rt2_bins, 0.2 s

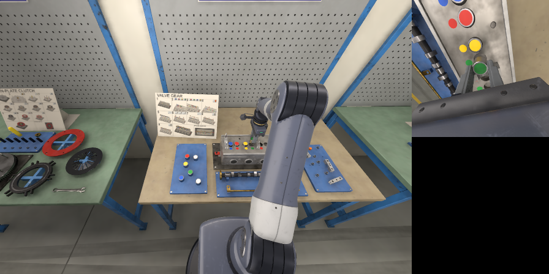R 571 -114 154, -1 1 -100, 100 1 -1, 29. Base. Head 0 48. Camera 21 153 778, 67 0 -74, 0 -100 0

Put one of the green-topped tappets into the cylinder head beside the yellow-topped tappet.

0 128 128 123 128 128 128 203 128 128 128 128 128
